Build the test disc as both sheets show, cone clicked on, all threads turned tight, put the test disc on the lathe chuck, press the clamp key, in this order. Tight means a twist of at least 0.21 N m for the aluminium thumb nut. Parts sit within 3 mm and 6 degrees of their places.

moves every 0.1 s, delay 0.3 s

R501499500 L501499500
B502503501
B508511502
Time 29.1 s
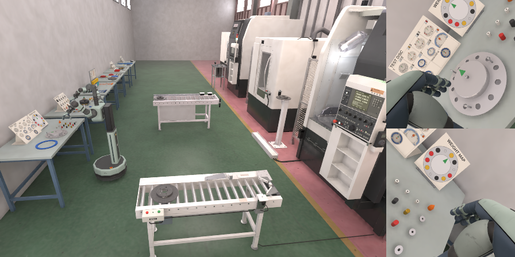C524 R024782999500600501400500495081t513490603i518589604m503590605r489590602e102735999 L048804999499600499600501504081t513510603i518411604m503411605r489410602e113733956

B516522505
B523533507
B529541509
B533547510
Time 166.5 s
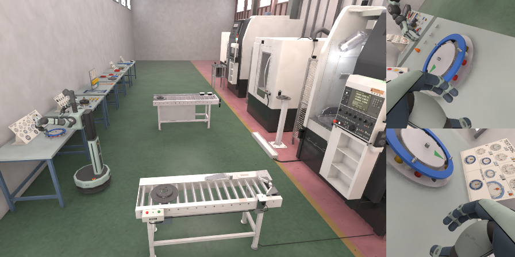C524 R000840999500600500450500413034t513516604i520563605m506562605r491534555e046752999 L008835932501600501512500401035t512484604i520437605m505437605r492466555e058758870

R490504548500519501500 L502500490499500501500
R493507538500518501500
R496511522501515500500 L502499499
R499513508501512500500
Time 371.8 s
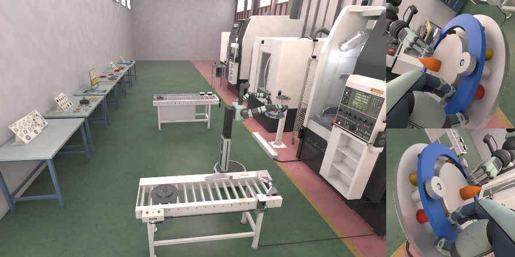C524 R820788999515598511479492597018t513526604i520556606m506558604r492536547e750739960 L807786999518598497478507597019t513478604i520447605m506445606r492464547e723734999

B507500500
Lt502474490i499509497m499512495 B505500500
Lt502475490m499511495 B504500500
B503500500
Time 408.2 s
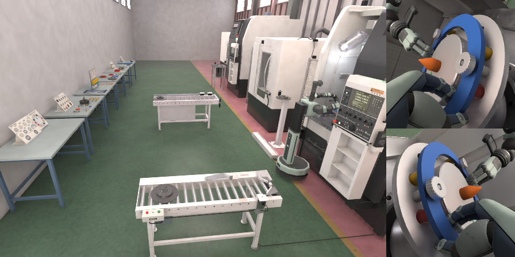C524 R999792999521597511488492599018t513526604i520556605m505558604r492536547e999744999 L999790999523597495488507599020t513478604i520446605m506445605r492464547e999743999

B511499500
B511499500
B511499500
B510500500
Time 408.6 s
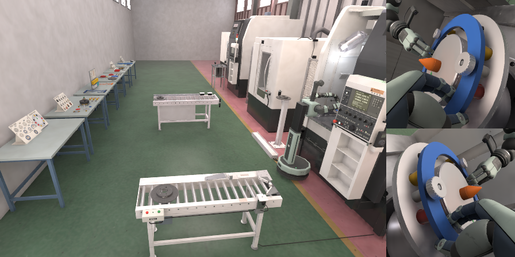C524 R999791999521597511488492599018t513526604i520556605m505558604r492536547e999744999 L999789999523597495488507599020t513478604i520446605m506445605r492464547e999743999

B510500500
B510499500
B510499501
B509500501
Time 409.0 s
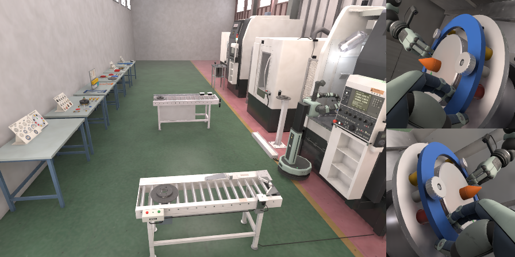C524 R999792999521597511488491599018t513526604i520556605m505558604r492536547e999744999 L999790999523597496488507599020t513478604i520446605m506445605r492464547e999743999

B508500500
B508499500
B508499500
B507500500
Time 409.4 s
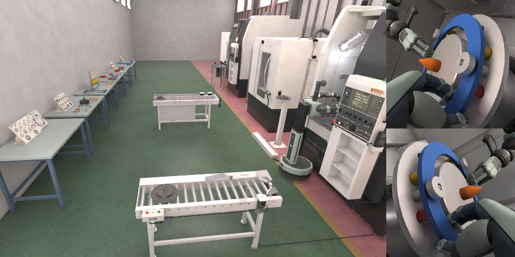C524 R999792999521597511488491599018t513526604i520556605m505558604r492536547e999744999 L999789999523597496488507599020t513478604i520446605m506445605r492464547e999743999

B506500500
B505500500
B505499500
B504499500
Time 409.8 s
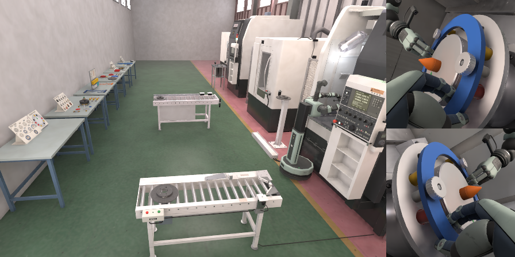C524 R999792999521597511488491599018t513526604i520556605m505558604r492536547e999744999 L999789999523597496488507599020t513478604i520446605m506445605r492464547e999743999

B503500500
B502500500
B502500500
hold
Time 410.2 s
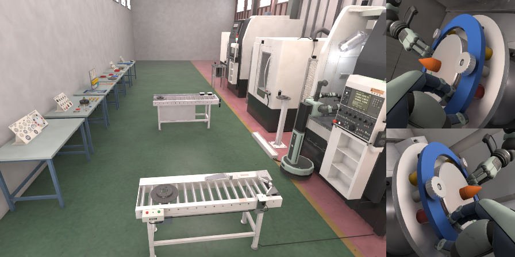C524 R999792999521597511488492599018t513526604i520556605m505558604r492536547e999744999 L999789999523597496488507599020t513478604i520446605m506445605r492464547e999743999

hold
hold
R494497498 L494496498
R496501498t504532484i498484495m500486495 L496500498
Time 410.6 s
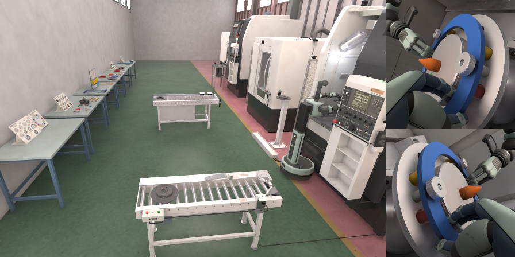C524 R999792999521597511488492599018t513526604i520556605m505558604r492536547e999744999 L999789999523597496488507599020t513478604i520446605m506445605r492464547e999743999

R498505499 L498504499
R499506499 L499506499
R497506499500500500500 L497506499
R494505499 L494506499500500500500
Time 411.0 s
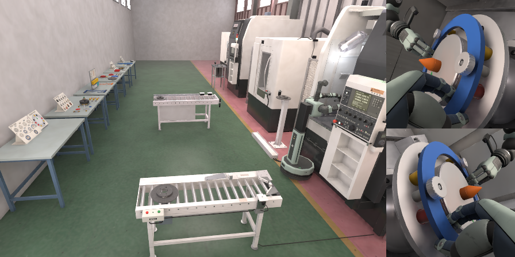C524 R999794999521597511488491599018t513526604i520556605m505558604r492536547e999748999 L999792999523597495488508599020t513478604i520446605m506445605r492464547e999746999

R491504499 L492503499
R490502498t503531485i498484494 L491501498
R490500498 L491499498
R491498498 L492499498
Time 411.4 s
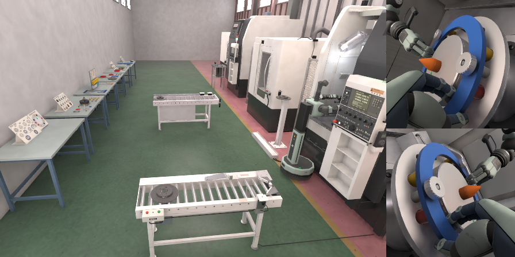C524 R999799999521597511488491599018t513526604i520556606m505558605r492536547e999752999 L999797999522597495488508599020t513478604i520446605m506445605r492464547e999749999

R491497499
hold
hold
hold
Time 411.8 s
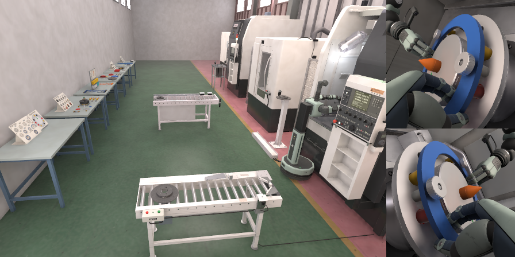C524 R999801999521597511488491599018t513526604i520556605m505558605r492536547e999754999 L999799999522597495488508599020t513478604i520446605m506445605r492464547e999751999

hold
R491496498 L491496498
R491499498499500501500 L491499498500500501500
R491501499 L492501499
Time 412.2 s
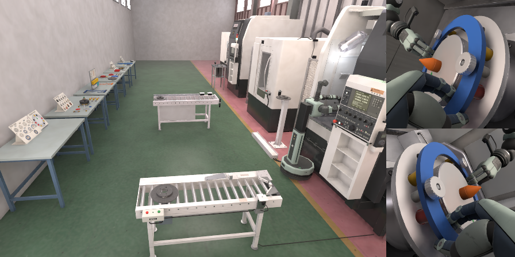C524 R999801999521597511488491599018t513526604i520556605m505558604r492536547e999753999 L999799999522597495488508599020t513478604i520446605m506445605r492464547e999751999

R491502499t503530485i497485494m499487495 L493503499
R491503499499500501500 L492503498
R491503498 L491503498500500501500
R490502499t504532484 L491502499
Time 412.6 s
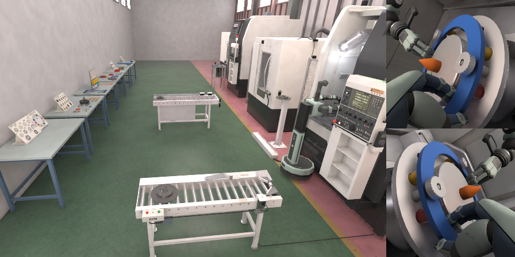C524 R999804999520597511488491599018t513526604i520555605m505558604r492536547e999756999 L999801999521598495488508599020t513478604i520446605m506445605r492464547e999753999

R490501499 L491501498
R489499499e500514508 L491499498e501506495
R489499499e500512508 L491499499e503509494
Re498515513 L492499499e502509493
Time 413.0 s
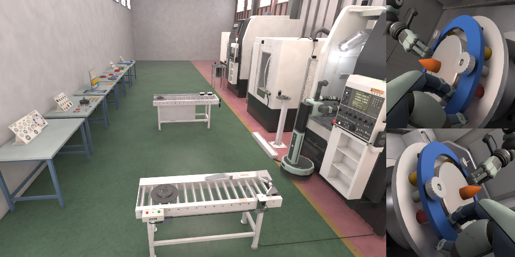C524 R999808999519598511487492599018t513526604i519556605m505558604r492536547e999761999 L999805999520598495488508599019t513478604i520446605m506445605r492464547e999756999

Lt502473489i500509497m498514494e502507494
hold
Lt502472488m499515494
R491502499t503525489i499488496m500490496 L493502498t502478492i499506498m500511495
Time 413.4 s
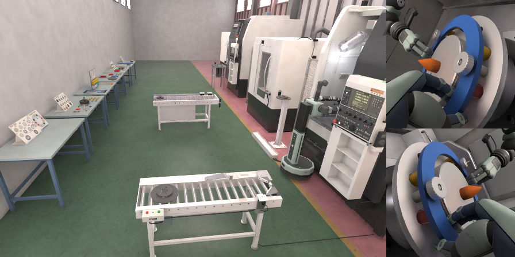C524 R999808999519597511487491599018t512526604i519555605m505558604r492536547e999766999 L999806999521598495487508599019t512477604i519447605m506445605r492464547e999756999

R491503499499500501500t501509498i500496499m500496499e502494493 Lt501493499i499502500m501504499
Rt500499500i500501500m500501500e502484486 L494499497t501503501i500499501m500497501
Re501489491 Lt501504501i500498501m500496501
Rt501500500i500501500m500502500 Lt500503500i500498500m500496500
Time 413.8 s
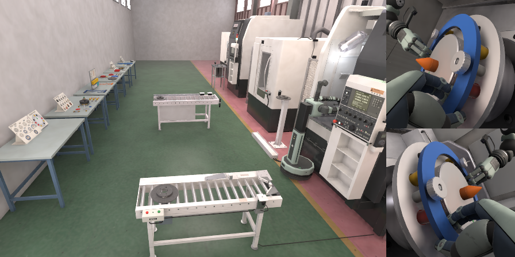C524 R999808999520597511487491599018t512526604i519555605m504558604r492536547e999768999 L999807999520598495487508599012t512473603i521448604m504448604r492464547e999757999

Rt501500500i500501500m500502500 Lt500502500i500498500
R492503499499500501500t501498500i500503500m500504501e500499497 Lt500504500i500496500m500494500
R492503499t501493500i500506500m501508501r500499502e500498496 Lt500506500i500493500m500490500r500501502
R492502499t501491500m502510501r500499504e500499498 L495499498m501489500r500501504
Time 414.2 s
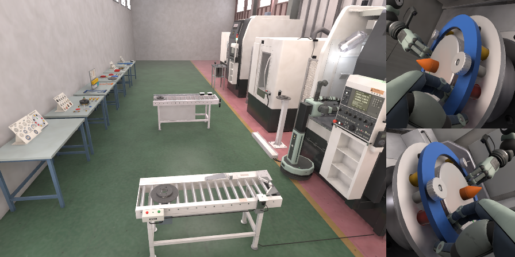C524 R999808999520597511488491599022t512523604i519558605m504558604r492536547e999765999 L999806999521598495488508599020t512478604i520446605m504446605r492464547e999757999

R492498499t500494500i501502500m502512501r500500505e500500501 L495495498t501503500m501488500r500502505
R492494500t500498500m502512501r500499505e500499502 L494490497m501488501r500501505
R493488499m502509501r500499504e500495501 L494484496r500501504
R493482498t500501500m501507501r500499503e500494501 L495482499i499499500m500499501r500500503
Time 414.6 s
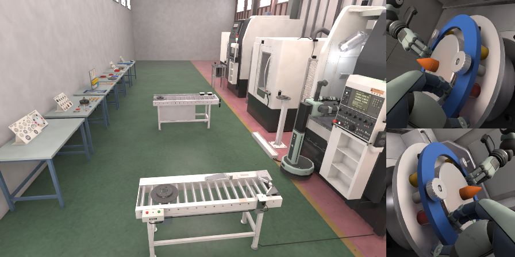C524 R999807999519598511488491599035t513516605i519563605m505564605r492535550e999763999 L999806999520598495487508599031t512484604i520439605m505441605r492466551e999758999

R493478498m500500501e499490499 L495479500m500505500
R493479499m499494500r500500501e498489499 L495479500
R494482499m499492499e498494502 L496481500
R494487499m499493499e499500503 L496487499m500502500
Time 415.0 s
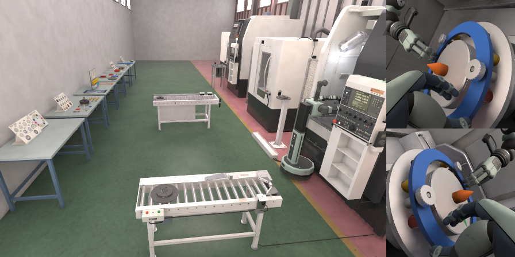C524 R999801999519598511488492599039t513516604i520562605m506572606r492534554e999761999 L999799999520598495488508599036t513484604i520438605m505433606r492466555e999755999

R494493498e499502502 L495493498
Rm500497500e500502501
L495499500
hold
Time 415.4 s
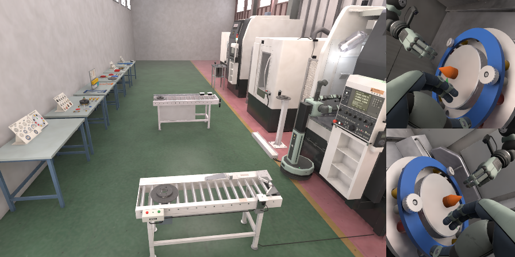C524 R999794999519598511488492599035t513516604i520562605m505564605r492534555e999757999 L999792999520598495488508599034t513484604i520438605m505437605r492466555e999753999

hold
R495499500
B497500500
B492500500
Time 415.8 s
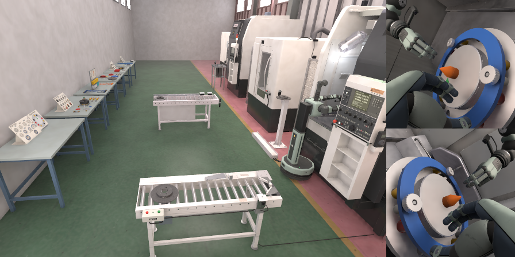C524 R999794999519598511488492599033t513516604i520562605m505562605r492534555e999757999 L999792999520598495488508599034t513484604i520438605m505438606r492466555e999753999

R493499499 B486500500
B481500500
B475500500
B470500500
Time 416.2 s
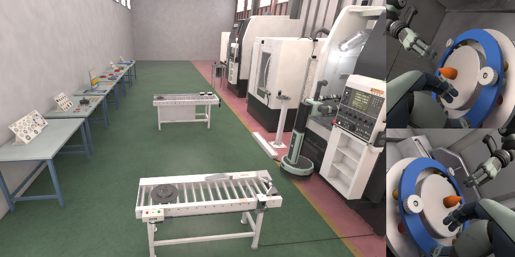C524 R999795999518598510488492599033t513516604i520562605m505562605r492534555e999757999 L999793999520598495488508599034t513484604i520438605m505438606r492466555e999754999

B465501500
B460501500
B455500500
B451500500
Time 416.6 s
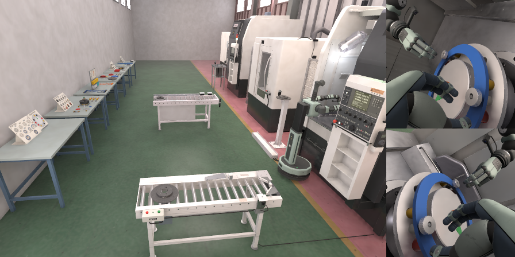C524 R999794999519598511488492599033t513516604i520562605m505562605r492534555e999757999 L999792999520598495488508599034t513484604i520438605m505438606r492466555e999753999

B447501500
B443501499
B440500499
B437500500
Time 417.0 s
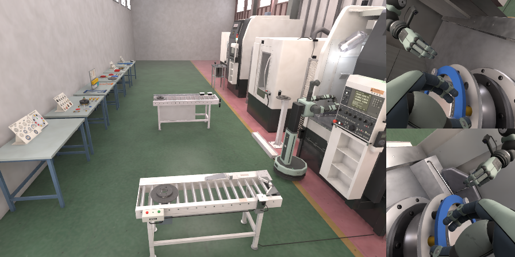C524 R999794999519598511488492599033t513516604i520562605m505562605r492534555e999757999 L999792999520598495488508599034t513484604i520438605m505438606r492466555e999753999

B434501500
B431501500
B430501500
B428501500
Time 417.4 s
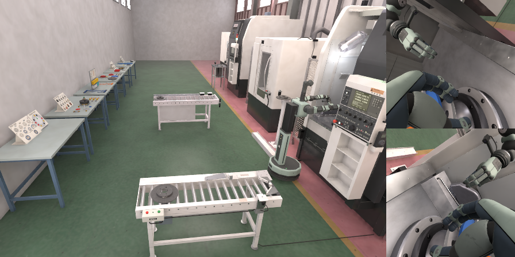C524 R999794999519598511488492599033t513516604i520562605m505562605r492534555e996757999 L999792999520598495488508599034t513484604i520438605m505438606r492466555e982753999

B427501500
B427500500
B427500500
B427501500
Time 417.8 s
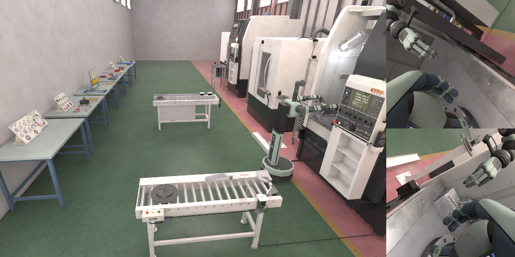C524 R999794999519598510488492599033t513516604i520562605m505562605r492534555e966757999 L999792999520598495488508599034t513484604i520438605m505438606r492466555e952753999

B427501499
B429501499
B430500500
B432500500
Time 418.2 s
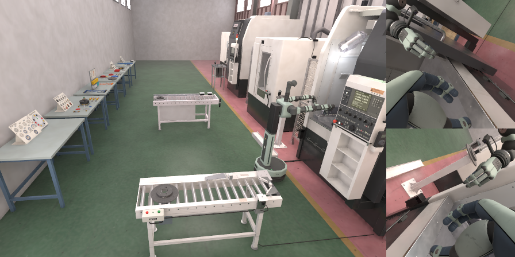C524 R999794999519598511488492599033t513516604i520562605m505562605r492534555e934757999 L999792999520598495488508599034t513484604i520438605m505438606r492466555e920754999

B435501500
B438501500
B441500500
B444500500
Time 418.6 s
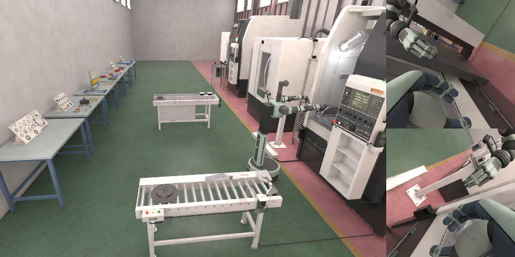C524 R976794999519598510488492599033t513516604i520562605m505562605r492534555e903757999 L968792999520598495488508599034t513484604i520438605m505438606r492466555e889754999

B448501500
B452501500
B457501500
B462500500
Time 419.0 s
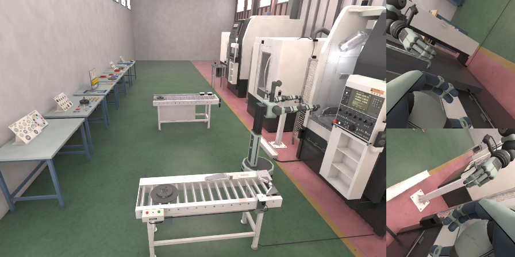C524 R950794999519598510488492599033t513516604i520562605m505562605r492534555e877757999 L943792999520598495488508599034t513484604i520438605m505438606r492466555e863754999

B467500500
B472500500
B477500500
B482500500
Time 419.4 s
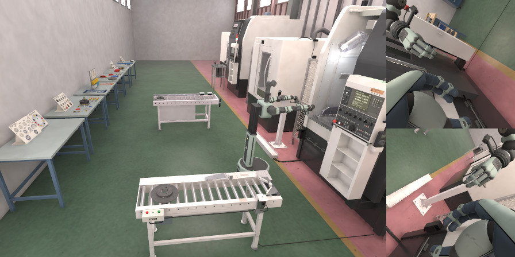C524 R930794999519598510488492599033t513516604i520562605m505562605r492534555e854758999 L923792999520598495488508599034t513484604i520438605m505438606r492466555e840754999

B488500500
B494500500
hold
hold
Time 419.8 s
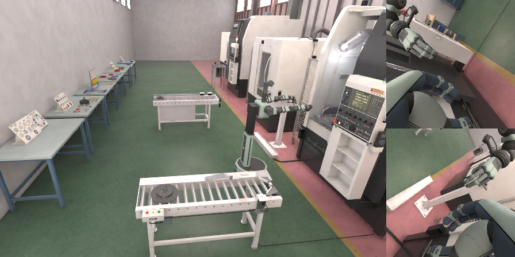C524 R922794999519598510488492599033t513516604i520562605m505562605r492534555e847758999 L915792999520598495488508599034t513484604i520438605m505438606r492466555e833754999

hold
hold
hold
hold
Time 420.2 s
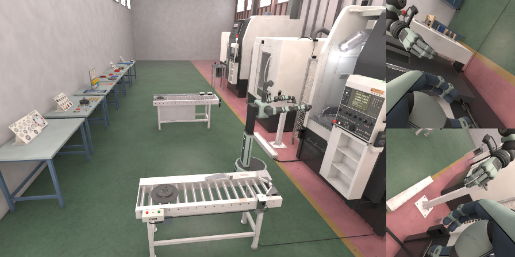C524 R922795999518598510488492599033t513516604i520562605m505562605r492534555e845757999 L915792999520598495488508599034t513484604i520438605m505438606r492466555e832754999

hold
hold
R498498493500503497500e501487479 L494500500
R492495489503505497500e498473458 L491500501
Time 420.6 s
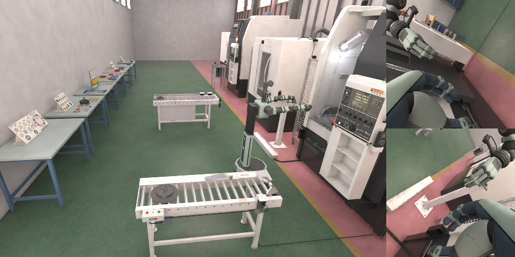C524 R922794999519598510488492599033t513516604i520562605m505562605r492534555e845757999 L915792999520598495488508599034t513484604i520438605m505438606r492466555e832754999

R485493486506506498500e495471461 L488499501
R484492483508507497500e490469469 L484499501
R483490476510511495500e485462470 L481500504
R481487468513514494500e478459470 L479501507
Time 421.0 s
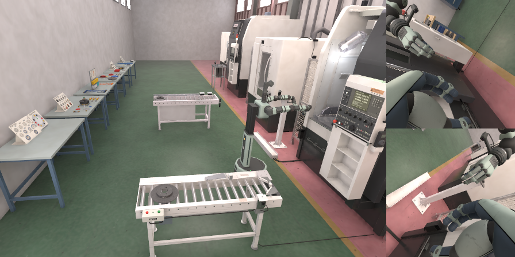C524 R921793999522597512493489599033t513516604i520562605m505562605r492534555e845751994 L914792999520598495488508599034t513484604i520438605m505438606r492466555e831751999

R478483460515516494500 L474502508
R477481454515516494500 L471501508
R479481451514516493500 L469502509
R482481451514517493500 L470502509
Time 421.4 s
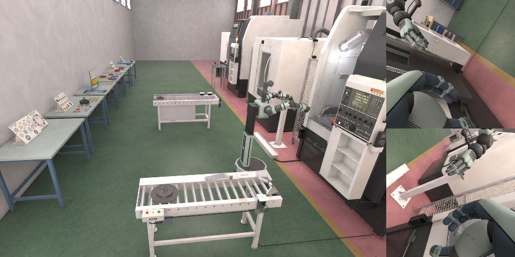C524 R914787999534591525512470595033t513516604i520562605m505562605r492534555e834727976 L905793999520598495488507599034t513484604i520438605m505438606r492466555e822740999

R486480451515517493500 L471502510
R489480450515517493500 L471503510
R493480450514517493500 L471503510
R496478451514517493500 L471502510
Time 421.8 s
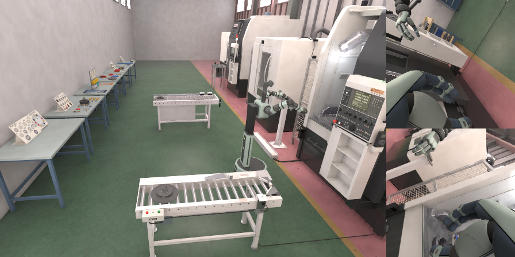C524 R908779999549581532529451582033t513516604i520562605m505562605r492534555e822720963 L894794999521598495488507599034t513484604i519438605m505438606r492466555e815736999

R500478451515517493500 L471502510
R503478451515517493500 L471502510
R507479452514517493500 L472502510
R510479455514517493500 L474502509
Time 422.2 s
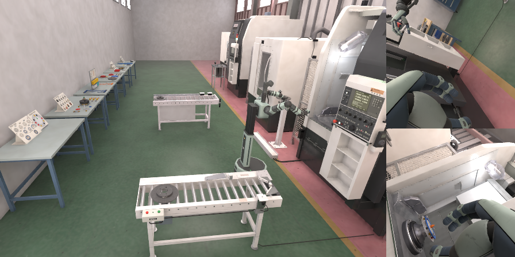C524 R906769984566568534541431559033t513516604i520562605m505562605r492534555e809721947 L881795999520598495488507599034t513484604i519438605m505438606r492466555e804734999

R510482462515517493500 L478502508
R508485469514517493500 L482501507
R506489477512515494500 L486501505
R503492485509511495500 L490501503
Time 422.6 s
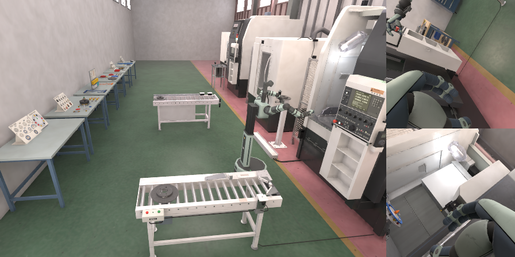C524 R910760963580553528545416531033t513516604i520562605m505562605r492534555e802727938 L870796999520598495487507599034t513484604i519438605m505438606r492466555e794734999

R501496493504506497500 L494500502
hold
R499499501500500500500
R498499501
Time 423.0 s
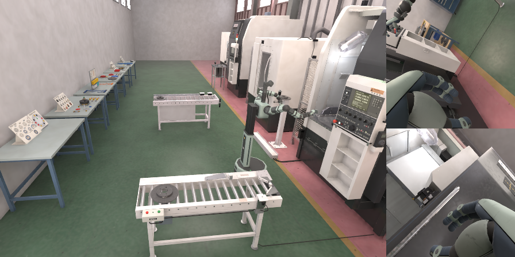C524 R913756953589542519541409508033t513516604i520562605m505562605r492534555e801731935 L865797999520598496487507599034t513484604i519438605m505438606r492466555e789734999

Ri500501500
Rt515507500i501509500m500505502r500500502
Rt536524493i502530496m500523503r499500516
Rt544542479i502549484m499541498r497524542
Rt529554466i501546478m498552486r494568538
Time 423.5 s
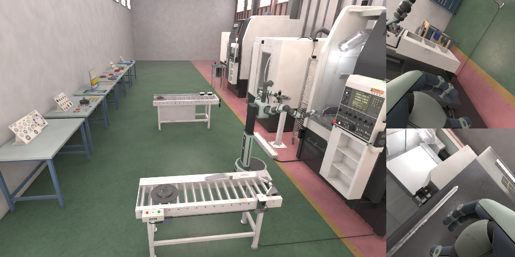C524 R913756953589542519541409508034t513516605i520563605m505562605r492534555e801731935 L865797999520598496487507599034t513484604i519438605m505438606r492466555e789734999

Rt500553462i500525484m498540482r494585512
Rt488535474i500510491m499523486r496564489
Rt491515488
Rt496502500i501498502m500493505r500504496
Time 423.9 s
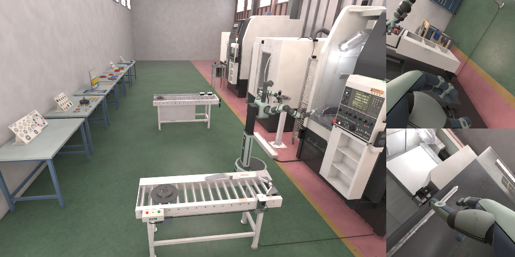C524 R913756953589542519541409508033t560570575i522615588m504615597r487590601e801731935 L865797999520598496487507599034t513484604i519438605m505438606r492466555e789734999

Rt497492509i501488510m500450515r502474513
Rt490487514i502484512m501416492r505430506
Rt482483513i502481512m501423458r506418472
Rt483486510m502457452r504443450
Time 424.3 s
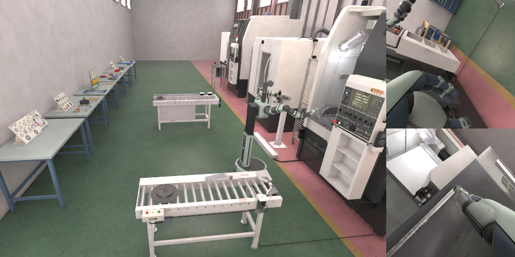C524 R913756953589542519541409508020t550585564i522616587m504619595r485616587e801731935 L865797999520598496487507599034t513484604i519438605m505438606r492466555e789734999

Rt487493503i500491505r502479459
Rt494498499
Rt499498500i500497501m500500494r500500495
Rt500498500r500501496
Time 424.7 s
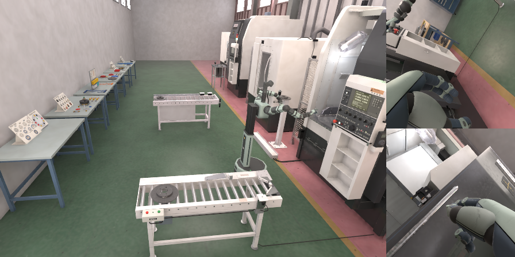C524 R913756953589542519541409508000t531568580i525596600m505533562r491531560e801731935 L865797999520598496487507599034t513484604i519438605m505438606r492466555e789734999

B501496499
Rt500499500 B502490497
Rt499500500 B502482495
L500499496500501500500 B503475492
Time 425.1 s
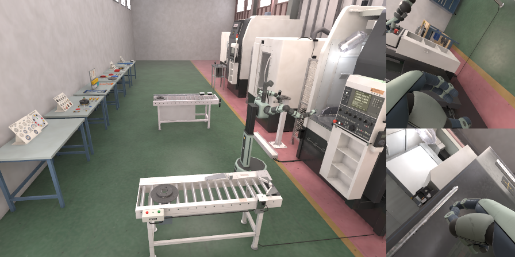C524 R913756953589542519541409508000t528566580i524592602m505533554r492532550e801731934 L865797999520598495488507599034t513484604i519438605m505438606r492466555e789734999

B504469490
B505464489
B505458487
B506453486
